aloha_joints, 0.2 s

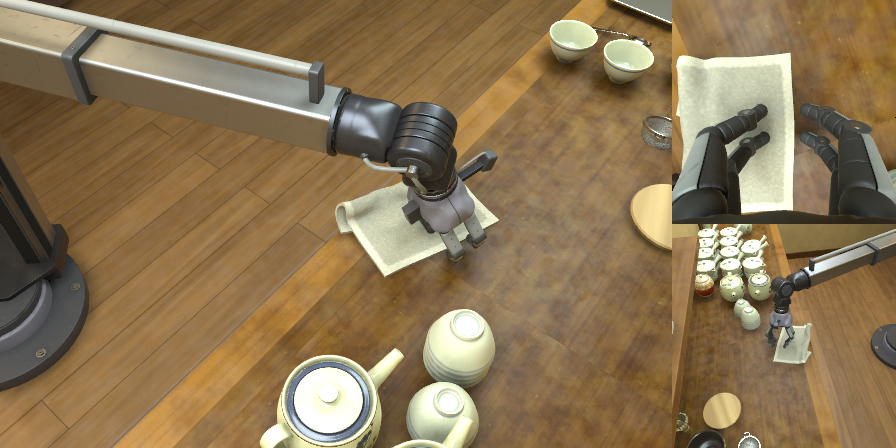R joints -66 310 310 16 -77 40, 454 1084 22, -15 31 -94, 91 42 -1, 35, tips 18 -26 147, 18 26 146, -18 26 146, -18 -26 146. Torso joints 783. Camera 1017 854 791, -61 6 -79, 9 100 1
[-1.158, 0.310, 0.310, 0.271, -1.346, 0.697, 0.28, 0.018, -0.026, 0.147, 0.018, 0.026, 0.146, -0.018, 0.026, 0.146, -0.018, -0.026, 0.146, 0.783]

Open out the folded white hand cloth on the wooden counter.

[-1.160, 0.309, 0.309, 0.270, -1.344, 0.697, 0.19, 0.018, -0.019, 0.147, 0.018, 0.021, 0.146, -0.018, 0.022, 0.146, -0.018, -0.022, 0.146, 0.783]
